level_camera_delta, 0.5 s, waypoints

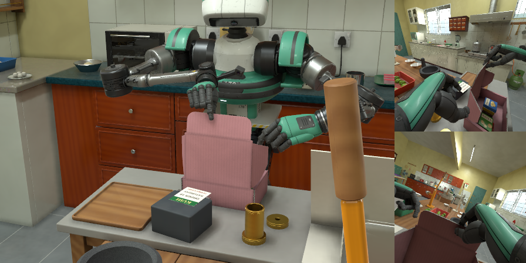R 35 395 1288, 10 73 -68, -29 -63 -72, 0, tips 16 43 124, 16 55 126, 6 44 66, -10 40 59, -21 40 53. L 187 439 1206, -49 71 50, 84 24 48, 28, tips 15 -17 124, 15 -77 126, 6 -44 75, -10 -40 66, -21 -39 59. Base. Camera 655, 0 32 95, 100 1 0

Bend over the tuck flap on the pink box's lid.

R508517522461500516500t503531483i507467480m500501497r500501498l500501498 L500500500500500500501t500500500i500500500m500500500r500500501l500500500 B500500500
